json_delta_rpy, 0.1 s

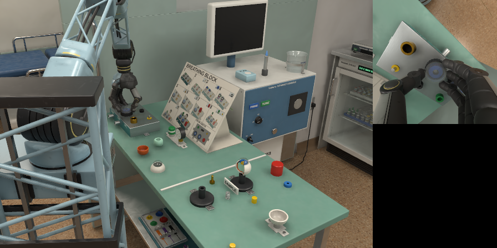R 817 -83 92, 1 0 -100, 43 90 1, 48, tips 0 -34 176, 30 25 177, 0 37 178, -30 22 176. Base. Camera -779 -287 790, 89 -4 -45, -5 -100 0

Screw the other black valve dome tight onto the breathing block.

{"arm": {"position": {"x": -0.4, "y": 0.2, "z": -0.1}, "rotation": {"roll": -0.1, "pitch": 0.0, "yaw": -10.2}, "grip": 0.22}}
